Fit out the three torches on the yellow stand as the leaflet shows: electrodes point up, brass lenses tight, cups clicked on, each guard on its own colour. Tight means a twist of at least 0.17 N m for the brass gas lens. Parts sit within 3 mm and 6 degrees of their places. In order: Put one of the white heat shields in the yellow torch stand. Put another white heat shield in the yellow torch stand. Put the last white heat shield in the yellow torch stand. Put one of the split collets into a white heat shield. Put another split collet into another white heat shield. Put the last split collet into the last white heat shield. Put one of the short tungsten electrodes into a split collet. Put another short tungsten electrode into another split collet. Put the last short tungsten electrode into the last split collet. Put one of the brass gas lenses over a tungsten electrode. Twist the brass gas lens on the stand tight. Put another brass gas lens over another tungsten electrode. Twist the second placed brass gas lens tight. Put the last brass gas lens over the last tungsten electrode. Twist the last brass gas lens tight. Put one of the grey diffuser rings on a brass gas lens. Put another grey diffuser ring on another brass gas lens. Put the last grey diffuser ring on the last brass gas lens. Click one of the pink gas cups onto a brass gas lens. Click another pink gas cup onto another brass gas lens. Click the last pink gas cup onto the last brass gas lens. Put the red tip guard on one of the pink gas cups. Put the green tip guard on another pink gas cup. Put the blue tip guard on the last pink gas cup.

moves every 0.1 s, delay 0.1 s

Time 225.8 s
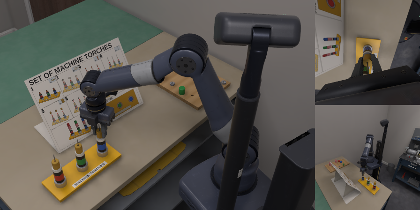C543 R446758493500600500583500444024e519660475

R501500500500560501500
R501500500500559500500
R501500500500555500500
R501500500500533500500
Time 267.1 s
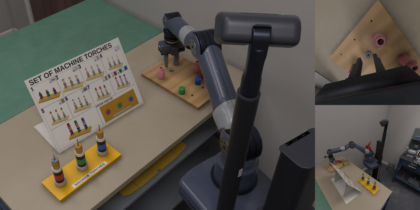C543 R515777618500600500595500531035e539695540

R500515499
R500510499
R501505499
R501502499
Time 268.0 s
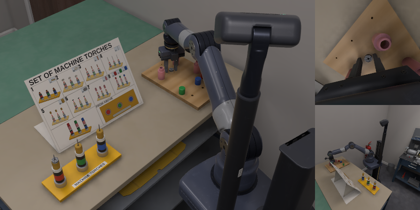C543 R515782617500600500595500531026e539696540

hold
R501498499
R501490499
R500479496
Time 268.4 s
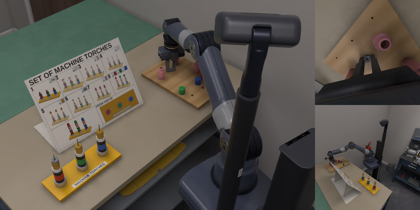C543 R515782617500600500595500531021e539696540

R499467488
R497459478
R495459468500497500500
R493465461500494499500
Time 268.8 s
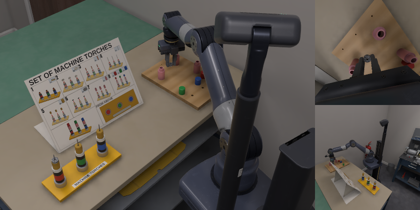C543 R513767611499600500595500532021e540682531

R490470457500493499500
R488474454499493500500
R486478454499492500500
R483480452499492500500
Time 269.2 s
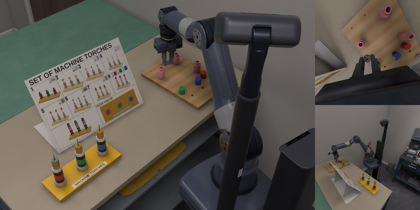C543 R508755592500600500591500542021e540668516

R481483453500492500500
R479485453500491500500
R478487453499491500500
R477488454499492500500
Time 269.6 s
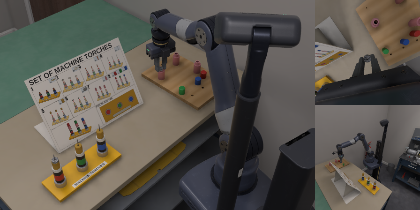C543 R499748572500600501585499553021e540659501

R474489455499491500500
R473490456499491501500
R472492456499491501500
R471492456500491500500
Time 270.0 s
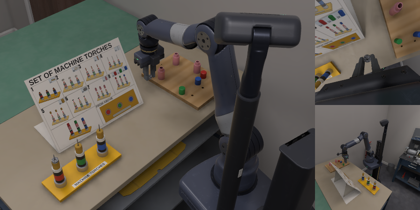C543 R487743553500600500577500564021e539655491

R471493458500491500500
R470494458500491501500
R469495458499492501500
R469495458499492500500
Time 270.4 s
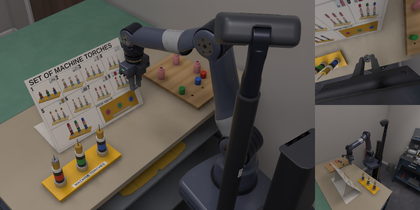C543 R471740532500600500567500575021e536654484

R468496459499491500500
R468496458500491500500
R469497459500491501500
R468498458499491501500
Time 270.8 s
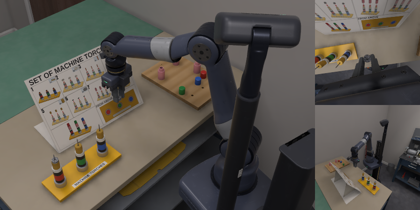C543 R457739514500600501556499583021e531655479

R468499458499491500500
R469499458500491500500
R470499458500491501500
R471500458499492501500
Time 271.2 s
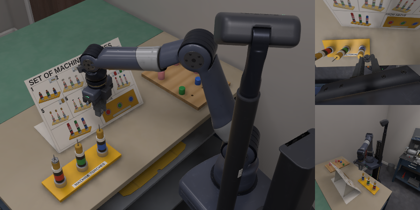C543 R444739497500600501545499589021e522658474

R472502458499494501500
R475503460500496500500
R482504469
R489505480
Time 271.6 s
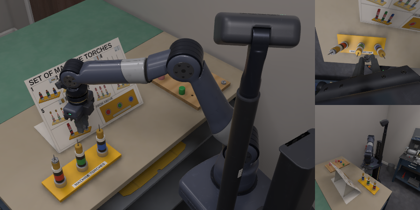C543 R432740480501600501538499593021e513663469

R496503491499500501500
R499501497
hold
hold
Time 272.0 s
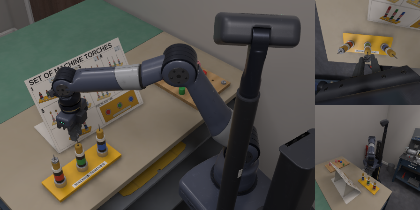C543 R430742476500600500538500593021e512663468

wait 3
R501500501
R501502502
R500503502
R501503501
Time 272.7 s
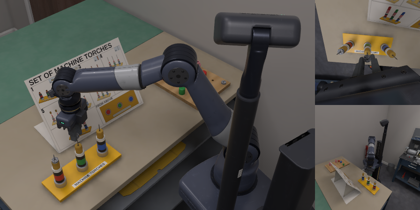C543 R429743477500600500538500593021e512664468

R501503500
R501503500
R501504500
R501505500
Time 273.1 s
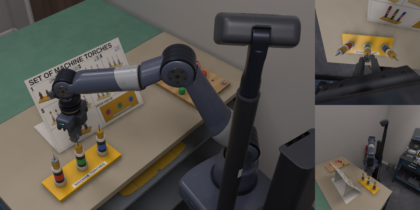C543 R429744477500600500538500593021e512664468

R502507500
R501499500
hold
hold
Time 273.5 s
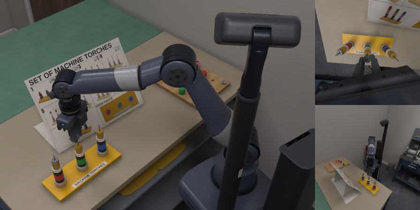C543 R429744477500600500538500593021e511664468

hold
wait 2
R501498500
R501497500
R501497500
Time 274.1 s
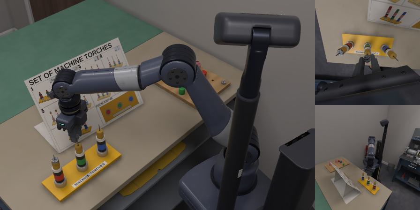C543 R429744477500600500538500593021e512664468

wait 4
R502499500
R502500500
R502502500
R501504500
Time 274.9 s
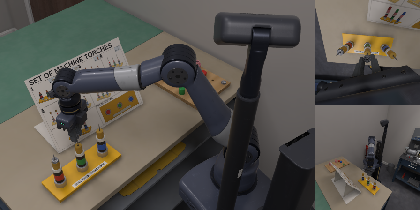C543 R429744476500600500538500593021e512664468

R501505500
R501505500
R501505500
R501505500
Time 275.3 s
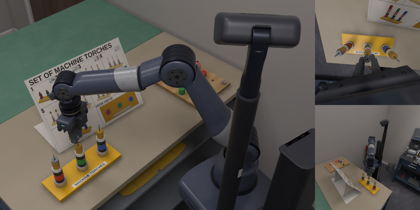C543 R429746476500600500538500593021e511664468

R502505500
R502505500
R501505500
R501505500
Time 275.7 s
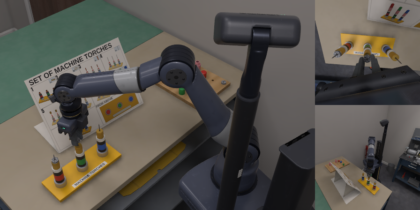C543 R429748476500600500538500593021e511665468

R501505500
R501504501
R501504501
R501504500
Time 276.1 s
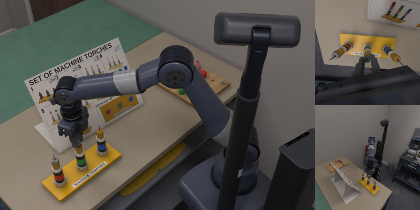C543 R429751477500600500538500593021e510665468

R501504500
hold
hold
R501500500500500500511
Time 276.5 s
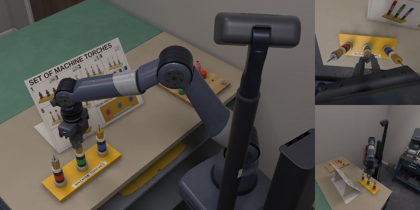C543 R429752476500600500538500593021e510665468

hold
hold
hold
hold
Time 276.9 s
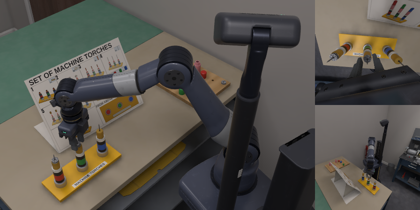C543 R429753476500600500538500593032e509666468

hold
R501496500
R501488500500500501503
R504478502
R510469508500500500500
R518466515500501500500
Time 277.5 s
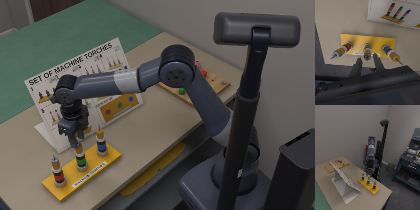C543 R431744478499600500538500593035e513663469

R529471524500505500500
R538482531500509500500
R543490535500512499500
R544495536500512499500
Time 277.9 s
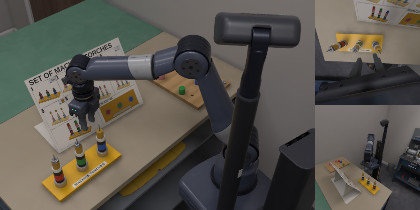C543 R443735488499600500546501589035e527656472

R544500536500512500500
R544503536500512500500
R543504535500512500500
R544505536501512499500
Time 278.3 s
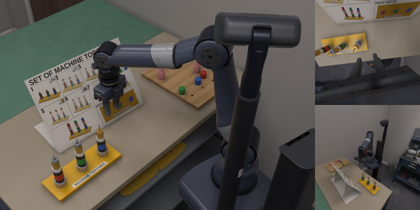C543 R462736503499600499562501579035e540651474

R544507536501512499500
R543508536500512500500
R543509536500512500500
R542509535501511499500
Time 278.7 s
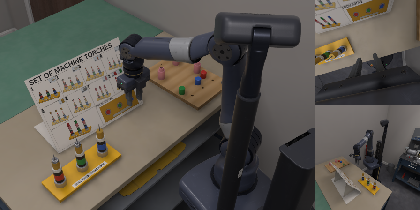C543 R481739519499600499575501566035e548649475

R542510535501511499500
R542511535501512500500
R542511535500512500500
R543512536500512499500
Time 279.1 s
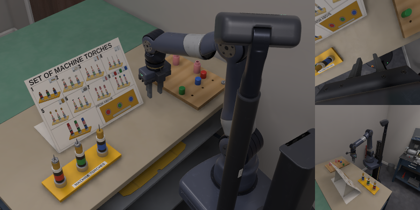C543 R500744534499600500586501552035e552649477

R541513535501511499500
R541513534501511499500
R541513534501512499500
R540513535501512500500
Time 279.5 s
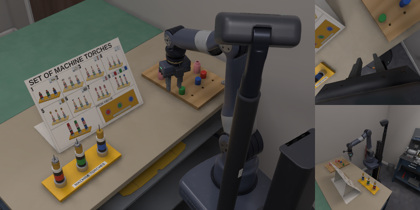C543 R518749549499600500593501536035e554650484

R540514535500511500500
R541515536500511499500
R540515535501511499500
R541515535501512500500
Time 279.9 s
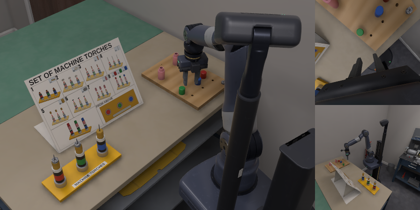C543 R536756564499600500598501519035e556653495

R541515534500512500500
R541516535500511499500
R540517535501511499500
R539518534501510499500
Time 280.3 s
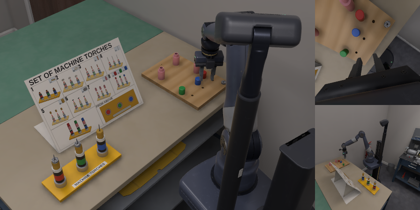C543 R556764580499600500600501500035e561659509

R540518534501507500500
R536518530
R526515522
R516511514
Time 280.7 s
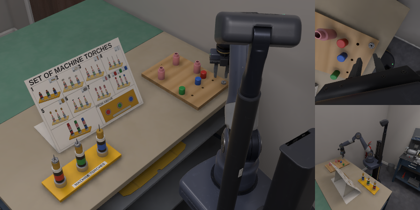C543 R571771592499600500600501493035e567668521

R507505506
R501502501
hold
hold
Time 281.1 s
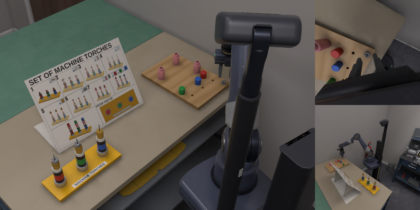C543 R573774594499600500600501493035e568669522

hold
R500501499
R499507499
R499512499
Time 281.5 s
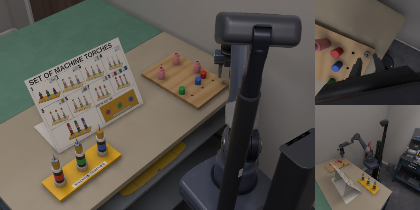C543 R573776594499600500600501493035e568669523

R499515499
R500516499
R500512499
R500507499
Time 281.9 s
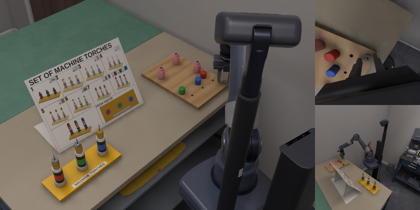C543 R573781594499600501600501493035e568672526

hold
hold
hold
R500499499500501500465
hold
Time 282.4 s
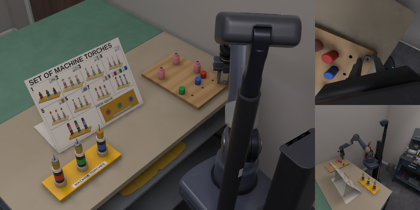C543 R573782594499600500600501493035e568672526

hold
hold
hold
hold
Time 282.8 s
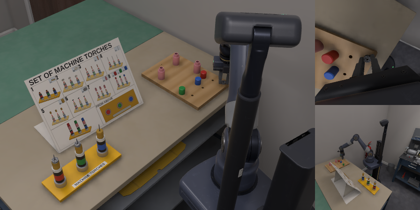C543 R573782594499600500600501493021e568672526

R499498498
R494493495
R487487489500498500500
R476483479500495499500
R467482471500493500500
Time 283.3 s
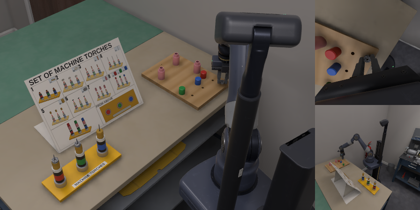C543 R569778591500600500600500495021e565668521

R462482468500491500500
R462483468499489500500
R462484468499489500500
R462485468500489501500
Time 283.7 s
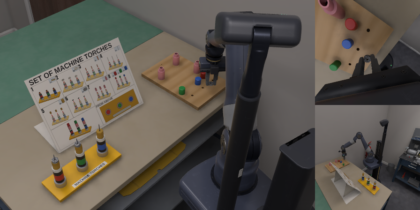C543 R552771578501600500600499510021e558659509

R462485468500489501500
R462485467499489500500
R462486468499490500500
R462486468500490501500
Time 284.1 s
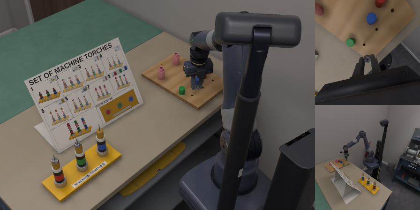C543 R534764564501600500597499526021e553654497

R462486468500489501500
R462486467499489500500
R462486468499489500500
R461486468499489501500
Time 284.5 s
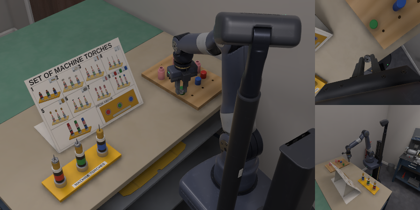C543 R517758550501600501591499541021e550651487

R461486468499489501500
R461487468500489501500
R461487468500489501500
R461487468499489500500
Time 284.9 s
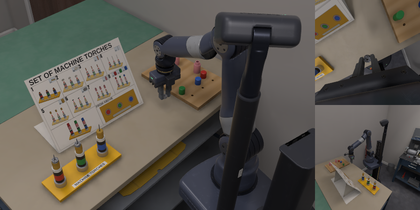C543 R500753536500600501583500556021e548650480

R461487469499489500500
R461488469499489501500
R460488468500489501500
R460488468500489500500
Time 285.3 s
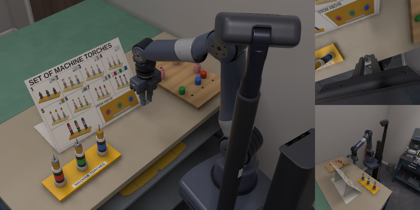C543 R483747522500600500573500569021e544651477

R460489468499489500500
R462490469499489501500
R461490468500488501500
R461491468500490500500
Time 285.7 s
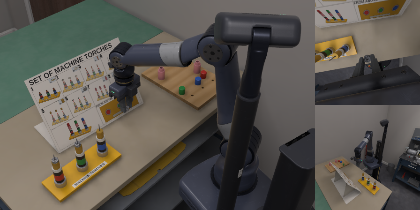C543 R465743508500600500560500580021e536652475

R461493468499493500500
R466496472499496501500
R476500479
R485503487
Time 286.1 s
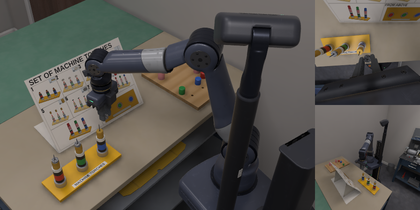C543 R448740495500600500552500586021e526656473

R494503495
hold
R502500501
hold
